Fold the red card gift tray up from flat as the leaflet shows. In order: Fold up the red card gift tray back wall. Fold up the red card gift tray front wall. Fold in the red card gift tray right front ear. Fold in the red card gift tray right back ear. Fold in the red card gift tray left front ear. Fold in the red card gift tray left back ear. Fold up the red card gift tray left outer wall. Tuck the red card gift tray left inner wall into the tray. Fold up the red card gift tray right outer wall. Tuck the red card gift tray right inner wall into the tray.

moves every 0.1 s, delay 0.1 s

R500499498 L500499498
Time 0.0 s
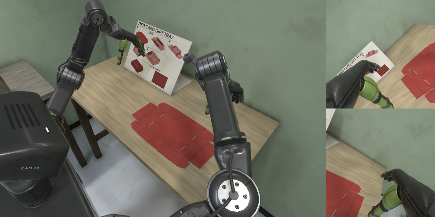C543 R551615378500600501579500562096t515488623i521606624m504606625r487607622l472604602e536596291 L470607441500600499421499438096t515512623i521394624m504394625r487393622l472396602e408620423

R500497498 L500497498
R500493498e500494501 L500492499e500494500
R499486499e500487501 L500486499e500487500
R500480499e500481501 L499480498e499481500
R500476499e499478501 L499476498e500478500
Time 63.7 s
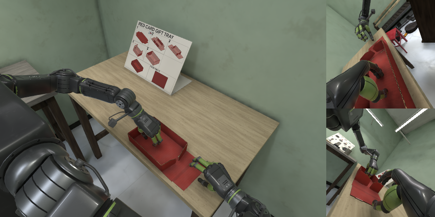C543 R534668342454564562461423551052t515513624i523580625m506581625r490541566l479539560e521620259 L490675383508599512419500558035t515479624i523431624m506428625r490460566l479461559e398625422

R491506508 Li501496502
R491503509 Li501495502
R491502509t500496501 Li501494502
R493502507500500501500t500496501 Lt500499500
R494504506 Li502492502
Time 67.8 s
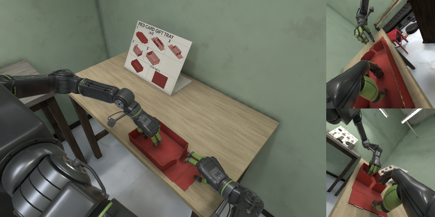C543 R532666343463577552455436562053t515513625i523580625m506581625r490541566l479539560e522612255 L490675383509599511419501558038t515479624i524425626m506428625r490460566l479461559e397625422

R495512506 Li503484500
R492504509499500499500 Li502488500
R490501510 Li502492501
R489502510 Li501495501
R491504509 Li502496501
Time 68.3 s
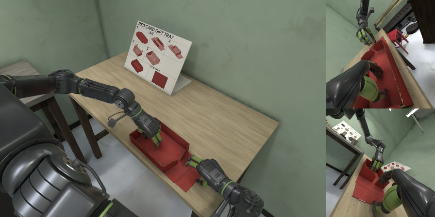C543 R531669345465580550453439565057t514509624i523580625m506581625r490541566l479539560e522612255 L490675383510599511419502558041t515479624i524418626m506428625r490460566l479461559e397625422

R493505507t501507501 Li502497501
Rt502509501 Li502498501
Rt502511501 Li502500501
R495506505503499503500t502512500 Li502501500
R496506503507499505500t502514500 Li502502500
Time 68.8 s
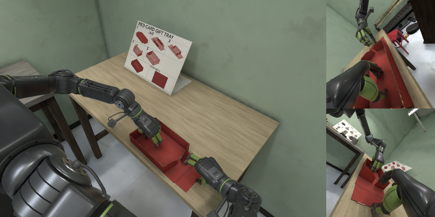C543 R530668346466581549453441565059t514506624i523580625m506581625r490541566l479539560e523612255 L490675383510599511418502558041t515479624i524420626m506428625r490460566l479461559e397625422

R498506501511500508500t503514500 Li501504500
R499505499512500510500t503514500 Li501503500
R499504499512500510500 Li501502500
R500504498512500509500 Li501501501
R500503497512500508500 Li501499501
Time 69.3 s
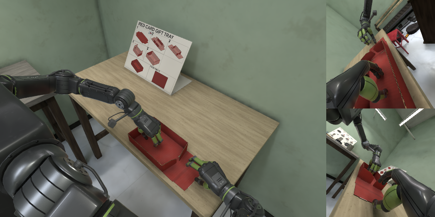C543 R532669344457567560461426555049t515517625i523580625m506581625r490541566l479539560e521620258 L490675383510599511418502558037t515480624i524427625m506428625r490460566l479461559e397625422

R499501499508499506500t502504499 Lt500494499i500502500m500503499r500500499
Rt502502499 Lt500499500i500499500m500499500r499500500
R497500503501500501500t502501499 Lm500499500
Rt502500500 Li500499501r500500501
Rt502499500 Lt500503500
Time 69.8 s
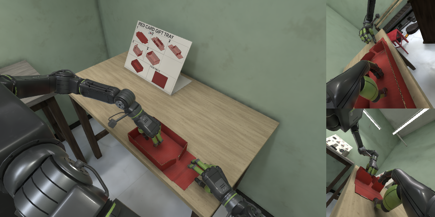C543 R533669343453559565465420548047t515518624i523580625m506581625r490541566l479539560e520623260 L490675383510599511419502558034t515476624i523428624m506428625r490460566l479461559e397625422

R497500502501500501500t502498500 Lt500504501
R496499502503500502500t502498501 Li501499502
R495498503505500504500t502497501
R495497503504500504500
R495496504503499503500t502499500 Lt500499500
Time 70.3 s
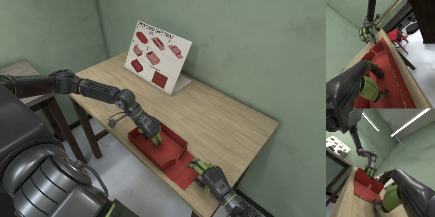C543 R532668343452555568468417545052t515514624i523580625m506581625r490541566l479539560e519624261 L490675382510599511419502558037t515480625i523429625m506428625r490460566l479461559e397625422

R494491505 Li501497501
R493486506501500501500
R491483509499500499500t503506501
R487483514497500498500t504509501
R485485517495500497500t501505500 Li502496501
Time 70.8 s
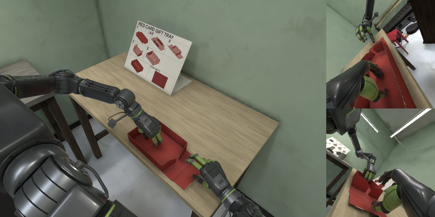C543 R529662347452557567467418546052t517513625i523580625m506581625r490541566l479539560e520620258 L490675383510599511419502558036t515479625i523428625m506428625r490460566l479461559e397625422

R484488517495500496500t499500499
R484493518496500496500
R483498518496500497500t498499500
R483504518 Li501497501
R484508516
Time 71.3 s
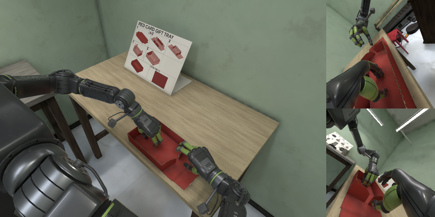C543 R520660356455565562462424552052t515513624i523580625m506581625r490541566l479539560e521617257 L490675383510599511418502558036t515479625i524428625m506428625r490460566l479461559e397625422

R489509512
R494507506
R508500492500495500500 Li501496501
R518495479500490500500
R521500477501492501500
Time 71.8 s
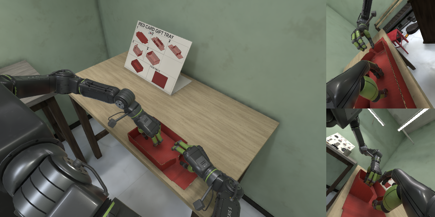C543 R521662355451564559458423549052t515513624i523580625m506581625r490541566l479539560e522620260 L490675383510599511418502558036t515479625i524428625m506428625r490460566l479461559e397625422

R516511482
R507518492501499501500 Lt500500499
R499518501
R492511508
R490504510t500499500 Li501495501
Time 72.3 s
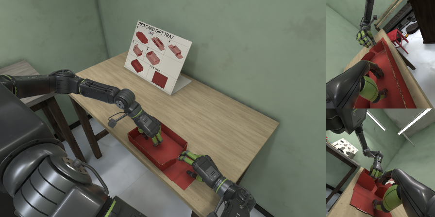C543 R525668351448562558458422546050t515516624i523580625m506581625r490541566l479539560e521624264 L490675383510599511418502558036t515479624i524428625m506428625r490460566l479461559e397625422

R492502507t500496500
Rt500495500
Rt500495500 Lt500500501
Rt500494501 Li501495502
R497501502
R498495501499504500500t500493501 L496513502
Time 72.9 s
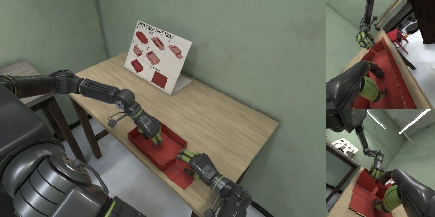C543 R523668353448563558458422547050t515516624i523580625m506581625r490541566l479539560e521624264 L490675383510599511419502558036t515479625i523428625m506428625r490460566l479461559e397625422

R502490497498507499500 L496515502
R520489479t501495500 Li501494501
R535493463500502500500t500501500
R529505469t500503500 Li501494501
R513514487t500504500
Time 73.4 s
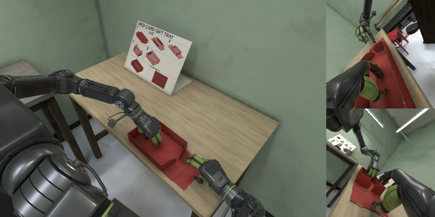C543 R533666342453564561461423551055t515511625i523580625m506581625r490541566l479539560e521619259 L490675383510599511418502558036t515479625i523428625m506428625r490460566l479461559e397625422

R499512502 Li502493502
R492504509
R489501511
R490501510t500497500 Lt501500499
R494501506t500497500 Li502492501
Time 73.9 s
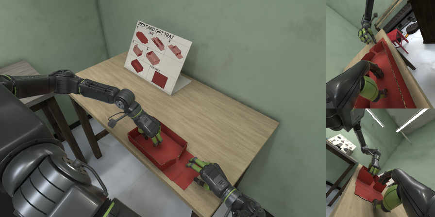C543 R531669344453565560460424551051t515514624i523580625m506581625r490541566l479539560e521621260 L490675383510599511419502558036t515479625i524429625m506428625r490460566l479461559e397625422

R495502505t500498500 Li502491502
Lt499500500
Li502490502
R497503504502500501500
R498503503506500504500t501500500
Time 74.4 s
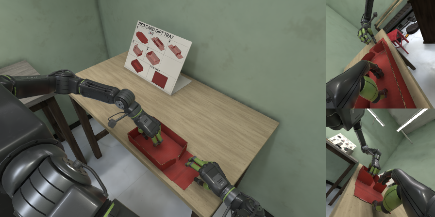C543 R531668345454565560460424551054t515512624i523580625m506581625r490541566l479539560e521620260 L490675383510599511418502558036t515479624i523429625m506428625r490460566l479461559e397625422

R498503501510500508500t501501500 Li502490501
R499503501512500510500
R498502501512500510500
R497500503509500507500t501502501 Li502489502
R496497504505499504500
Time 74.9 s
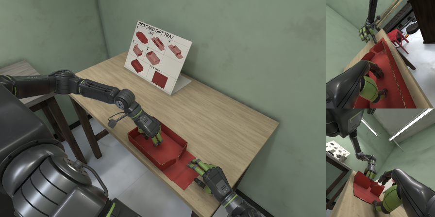C543 R532667343447548570470412538055t515511624i523580625m506581625r490541566l479539560e519627264 L490675383510599511418502558036t515479624i524429625m506428625r490460566l479461559e397625422

R495495505
R495493506t501506500
R496491506501500501500t502509500 Li503488502
R496490506t502512500
R495493505501500501500t502514500
